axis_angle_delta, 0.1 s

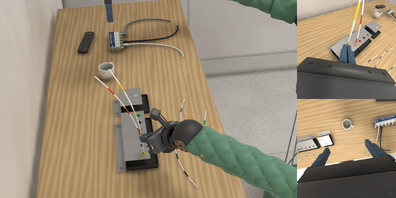R 859 -218 298, 0 0 -100, 0 -100 0, 110. L 787 285 118, 54 -65 -53, -77 -64 0, 1. Camera 838 1412 1101, -5 -80 -60, -99 10 -5

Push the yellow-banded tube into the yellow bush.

right position: 0.0 0.0 0.0; rotation: 0.76 -0.65 0.00 0.1
left position: 0.1 0.0 -0.5; rotation: 0.81 0.47 0.34 0.1; gripper: 0.1
